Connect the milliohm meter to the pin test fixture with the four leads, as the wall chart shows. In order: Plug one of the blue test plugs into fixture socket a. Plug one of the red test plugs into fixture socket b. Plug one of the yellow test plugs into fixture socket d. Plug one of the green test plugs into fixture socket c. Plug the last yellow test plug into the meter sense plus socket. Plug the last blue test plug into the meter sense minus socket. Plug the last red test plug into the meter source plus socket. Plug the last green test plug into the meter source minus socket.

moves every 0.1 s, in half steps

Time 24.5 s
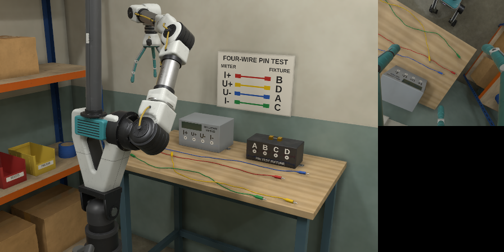C517 R459579697500600500415500553175t500404700i583548700m417548700e490529614

R496498499
R500500497498496499500t500506500i495497500m505497500
R504502495496492499500t500512500i490494500m510494500
R505504494496490499500t500512500i490494500m510494500
Rt500511500i491495500m509495500
Rt500511500i490495500m510495500
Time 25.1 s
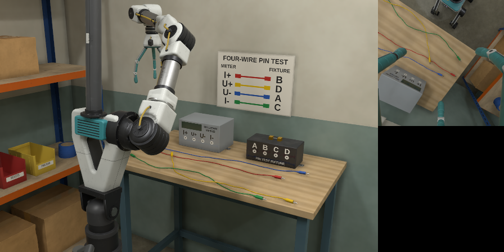C517 R460580697500600498413501550150t500419700i571541700m429541700e490529614

Rt500511500i491495500m509495500
Rt500511500i491495500m509495500
Rt500511500i491494500m509494500
Rt500511500i491494500m509494500
Rt500511500i490494500m510494500
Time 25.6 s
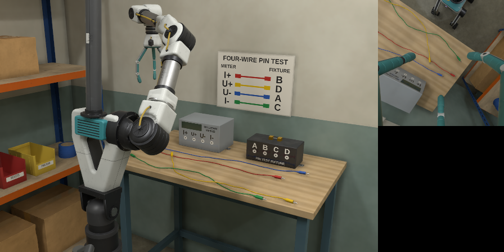C517 R460580697500600498413501549114t500438700i555532700m445532700e491529614

R494498498t500511500i490495500m510495500
Rt500511500i490495500m510495500
R494496498t500512500i490494500m510494500
Rt500512500i490494500m510494500
Rt500512500i490494500m510494500
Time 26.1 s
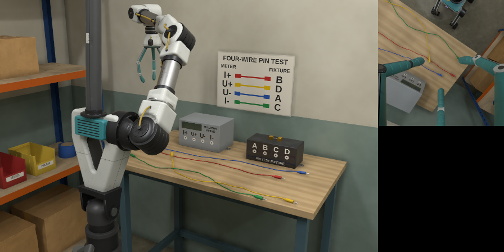C517 R459580696500600498413501549076t500457700i539523700m461523700e490529614

R496498499t500512500i489494500m511494500
Rt500513500i489494500m511494500
Rt500513500i489494500m511494500
R496498499t500506500i489494500m511494500
R494490498t500505500i495497500m505497500e519514515
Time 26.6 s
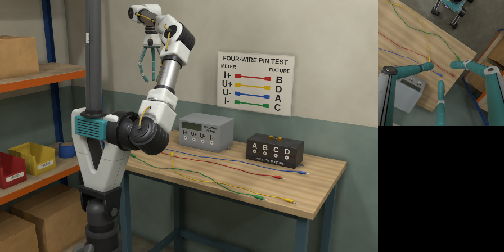C517 R459580696500600498413501549037t500477700i522513700m478513700e490529614

R495476496501500498500t500502499e533520526
R495460496t500510498i491494497m509494497e540520536
R497446498t500502499i498498499m502498499e532512537
R495434496t500498500e519504537
R496432499t500496501i503502501m497502501e508496532
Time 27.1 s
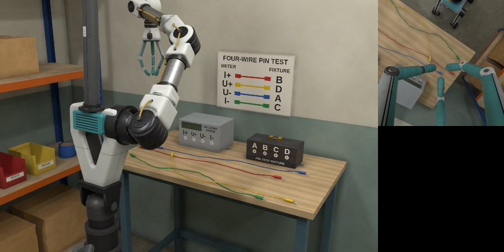C517 R459571696501600499413501549025t500481699i517509699m483509699e496531620

R497436500i501501501m499501501e502488527
R497440500e497478520
R497442500e496470515
R496444499e494462508
R497444500e492456504
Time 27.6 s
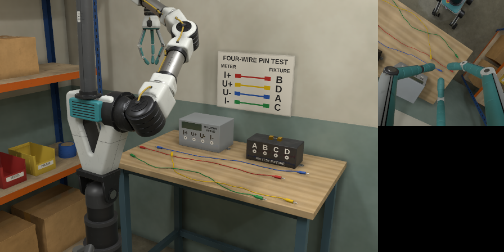C517 R459559696501600498413501549028t500480699i518510700m482510700e496527624

R497446500e492452501
R497448500e494450501
R497446500e496448499
R497446500e496446499
R497444500500500500500e494446501
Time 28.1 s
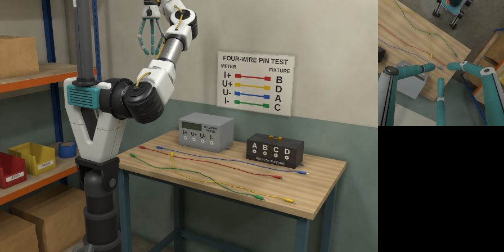C517 R459548696501600498413501549028t500480699i518510700m482510700e495516623

R496444499e494446501
R496446499e497448500
R496452499e502450501
R496464499e506460502
Re506476502
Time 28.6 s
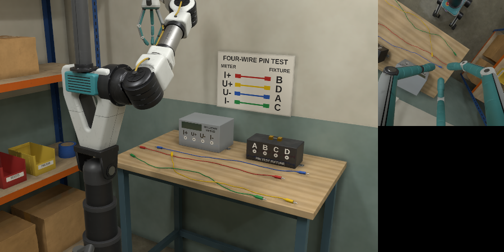C517 R459538696501600498413501549028t500480699i518510700m482510700e495505623

R498492499
hold
hold
hold
hold
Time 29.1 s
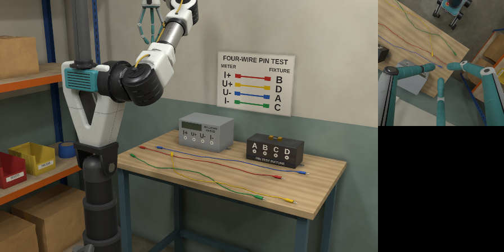C517 R459537696500600498413501549028t500480699i518510700m482510700e496504623

B504501500
B516506501
B530511502
R496502512 B537514502
B534512501
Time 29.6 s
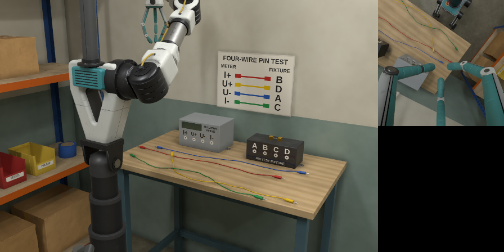C517 R462538710500600498413501549028t500480699i518510700m482510700e497504634

B523508501
hold
hold
hold
hold
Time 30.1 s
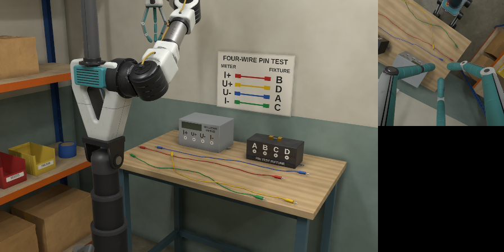C517 R462537713501600498413501549028t500480699i518510700m482510700e499503640

hold
hold
hold
R493498499
hold
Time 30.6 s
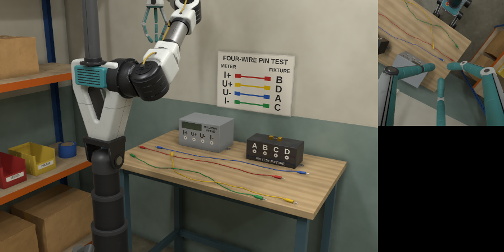C517 R462537713500600498413501549028t500480699i518510700m482510700e499504640

R499498502501498498500
R500498503504494498500
R502496504506490495500
R502496507509486495500
R505494509512484491500
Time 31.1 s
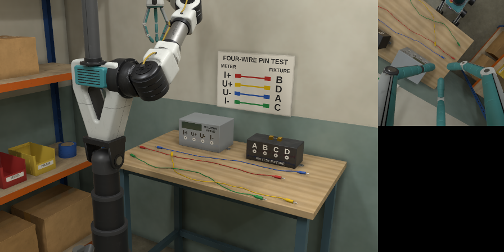C517 R463537714503600502410502544028t500480699i518510700m482510700e499504639

R507494513514480488500e509492489
R509492515515476487500e508488486
R511490516518472484500e511486486
R511488519520466480500e515488484
R512486520520462478500e516488482
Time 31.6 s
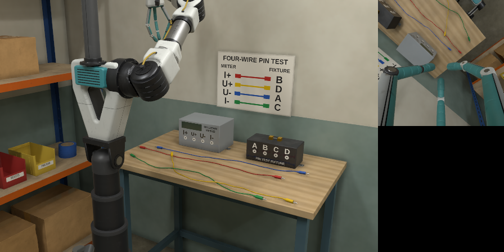C517 R467535719512598515404507527028t500480699i518510700m482510700e502501637

R513484523521458473500e518488481
R513480523521454470500e519488479
R513478523521450466500e523488477
R511474521522444462500e525486474
R508474522523440457500e528486471
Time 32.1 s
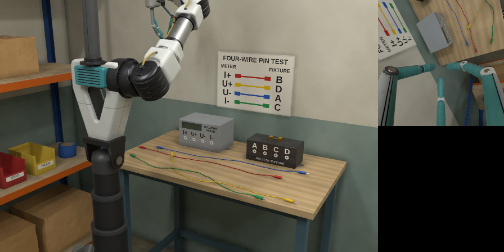C517 R471531725524590536404528495028t500480699i518510700m482510700e506499632

R504472521522436452500e527486468
R498470519521432448500e527484465
R493468515518428441500e528484464
R487468510515426435500e531484461
R479470504514422430500e532484459
